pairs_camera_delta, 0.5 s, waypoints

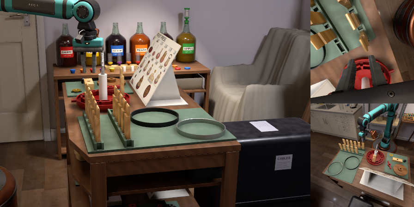R -254 -130 1716, -1 95 31, -100 0 -1, 26. Camera 594, 1 -95 -30

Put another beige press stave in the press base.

position x=-8 y=+60 z=+1 rotation rx=-0.2 ry=-14.3 rz=-3.9
